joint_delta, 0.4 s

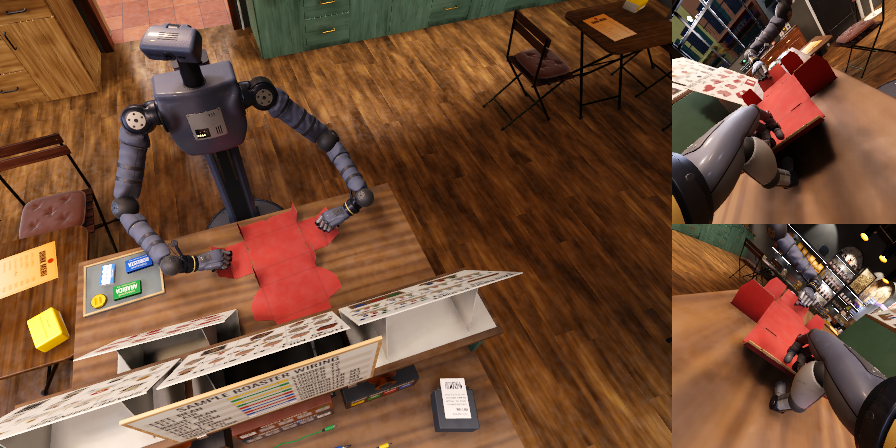R joints 36 30 -46 74 103 -70 -84, 497 -83 13, -4 36 -93, -13 92 36, 20, tips 16 19 106, 18 64 107, 6 44 75, -10 40 66, -21 39 59. L joints 20 44 -13 67 101 -91 -98, 464 337 13, 1 -33 -94, -3 94 -33, 19, tips 16 -19 107, 18 -63 108, 7 -43 74, -10 -40 66, -21 -39 59. Torso joints 727. Base. Camera 1353 106 1382, -54 17 -82, 31 95 -1

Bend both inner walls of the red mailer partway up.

R500499500498501500499497t500499500i501492500m500499499r500500500l500500500 L500500500501500501501497t500500500i501508500m500500500r500500500l501500499 B500500500
